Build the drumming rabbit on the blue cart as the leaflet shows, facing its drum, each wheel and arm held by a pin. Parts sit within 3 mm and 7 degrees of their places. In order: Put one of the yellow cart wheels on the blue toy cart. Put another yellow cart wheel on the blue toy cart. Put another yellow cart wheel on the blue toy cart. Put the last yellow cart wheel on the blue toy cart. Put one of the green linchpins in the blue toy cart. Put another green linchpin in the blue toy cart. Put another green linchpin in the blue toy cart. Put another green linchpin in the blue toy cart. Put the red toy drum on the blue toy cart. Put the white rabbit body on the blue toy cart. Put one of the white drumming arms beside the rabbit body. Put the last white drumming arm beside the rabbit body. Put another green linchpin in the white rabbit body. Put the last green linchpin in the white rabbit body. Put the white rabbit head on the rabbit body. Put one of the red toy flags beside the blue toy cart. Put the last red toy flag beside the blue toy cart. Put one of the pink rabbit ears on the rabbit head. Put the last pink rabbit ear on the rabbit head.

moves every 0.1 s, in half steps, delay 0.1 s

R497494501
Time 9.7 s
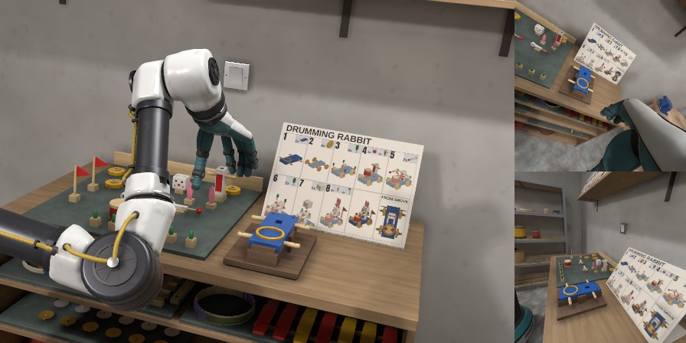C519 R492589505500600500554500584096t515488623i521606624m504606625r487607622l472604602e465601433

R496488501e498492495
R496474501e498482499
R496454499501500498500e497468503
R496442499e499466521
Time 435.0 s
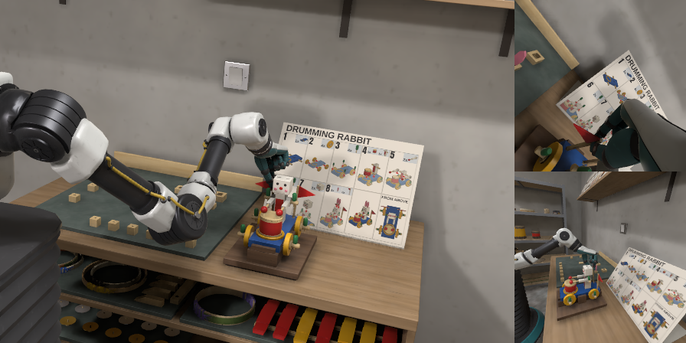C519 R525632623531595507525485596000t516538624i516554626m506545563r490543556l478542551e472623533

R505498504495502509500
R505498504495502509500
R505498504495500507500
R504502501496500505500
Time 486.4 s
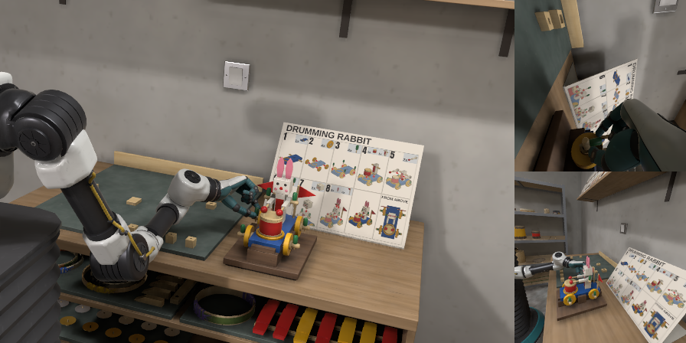C519 R514652620580560502526462589007t515531624i516563626m506543575r490541566l479539560e444644523

R496500494
hold
R498496495
hold
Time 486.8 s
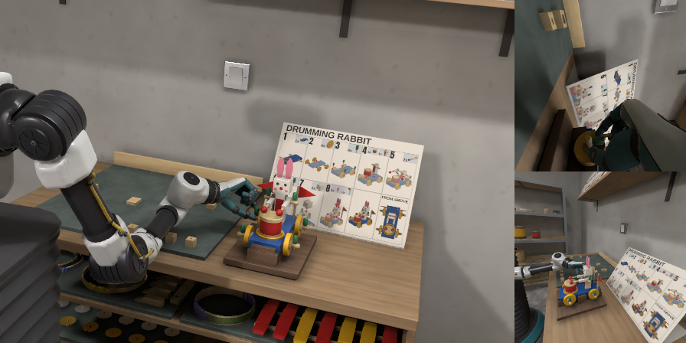C519 R513653619580560502526462589007t515531624i516563626m506543575r490541566l479539560e444644522

hold
R498496499
hold
hold
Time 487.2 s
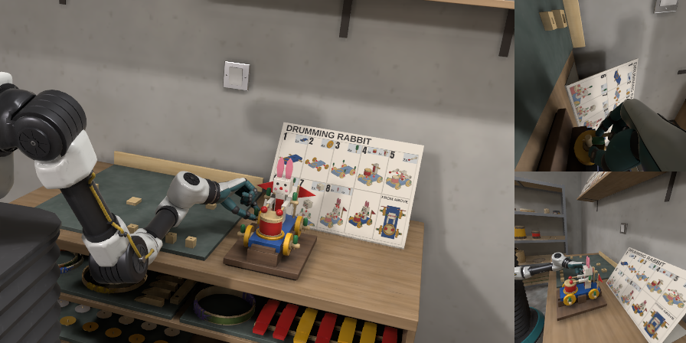C519 R513653619580560502526462589007t515531624i516563626m506543575r490541566l479539560e444644522

R497492501
R499486502
R499484502
R501484503
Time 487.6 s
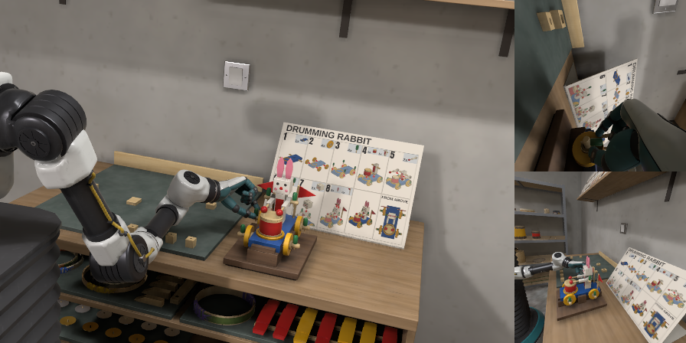C519 R513651620580560502526462589007t515531624i516563626m506543575r490541566l479539560e445644523

R501486503
R501488503
R499492502
hold
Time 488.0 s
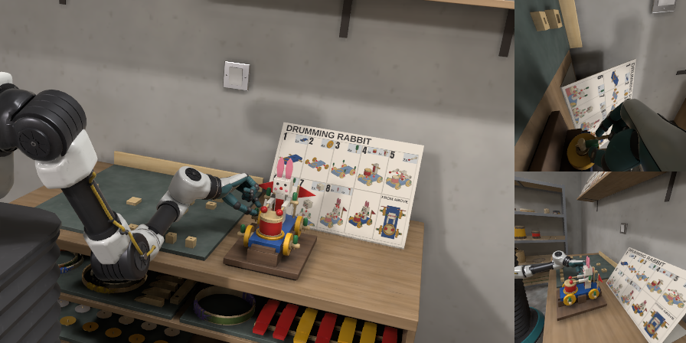C519 R514650621580560502526462589007t515531624i516563626m506543575r490541566l479539560e445644524

hold
R498496499
hold
hold
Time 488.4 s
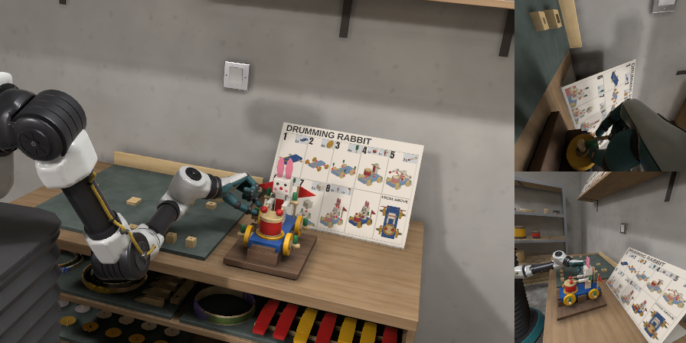C519 R514650621580560502526462589007t515531624i516563626m506543575r490541566l479539560e445643524

hold
R484486497t500489500i500511500
R471478492t500477500i500522500
R461474478t500467500i500532500
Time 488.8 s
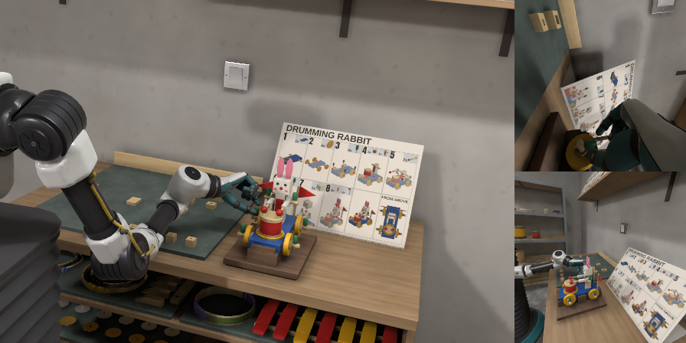C519 R511648620580560502526462589030t515516625i516579626m506543575r490541566l479539560e443644524

R460474462t500468499i500532498
R454470443
R450462431t500489498
R446452425t500496499
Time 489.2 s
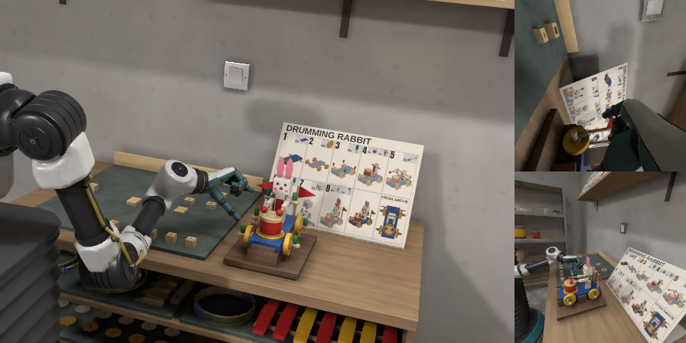C519 R503643611580560502526462589069t515490623i516605624m506543575r490541566l479539560e439648516

R443446427
R448452437
R460462452
R476476472
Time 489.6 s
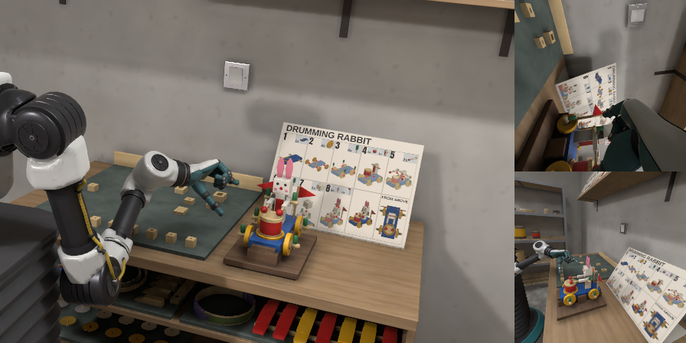C519 R494634598580560502526462589071t515488623i516605624m506543575r490541566l479539560e432651509

hold
hold
hold
hold
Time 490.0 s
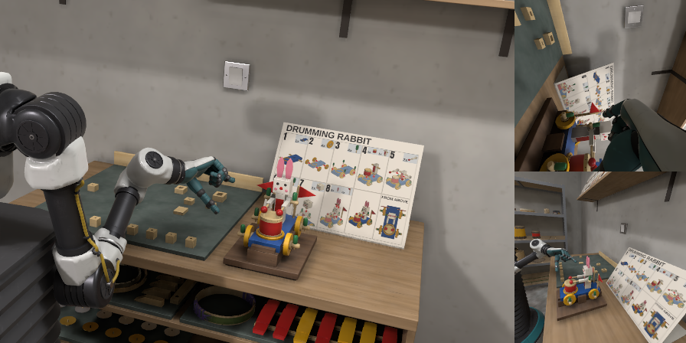C519 R493633597580560502526462589071t515488623i516605624m506543575r490541566l479539560e431651509

hold
hold
hold
R497498501
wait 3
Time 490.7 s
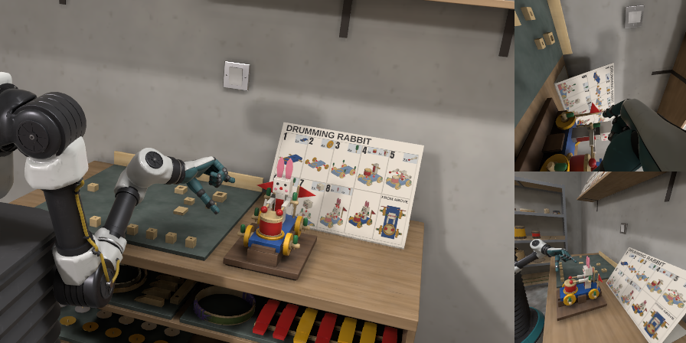C519 R493633598580560502526462589071t515488623i516605624m506543575r490541566l479539560e431651509

hold
hold
hold
hold
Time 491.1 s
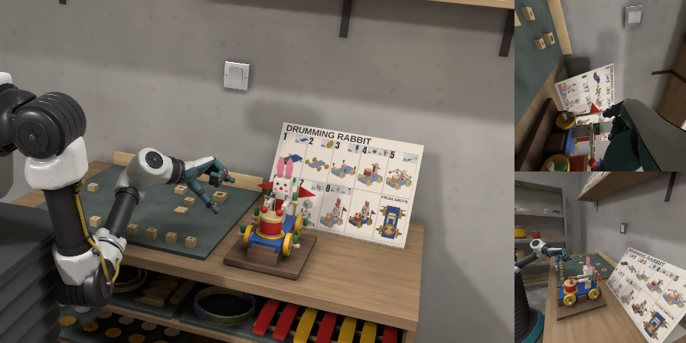C519 R493633598580560502526462589071t515488623i516605624m506543575r490541566l479539560e431651509

hold
hold
hold
hold
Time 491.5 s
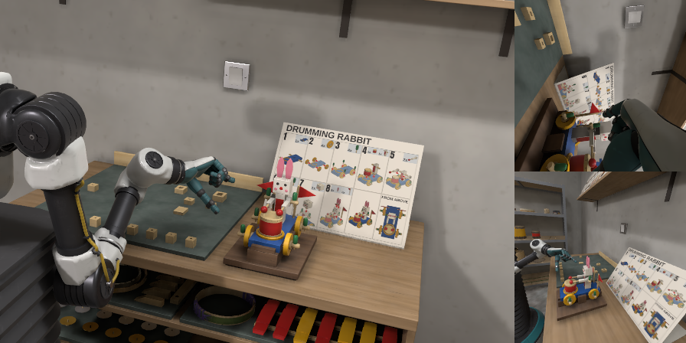C519 R493633598580560502526462589071t515488623i516605624m506543575r490541566l479539560e431651509

done
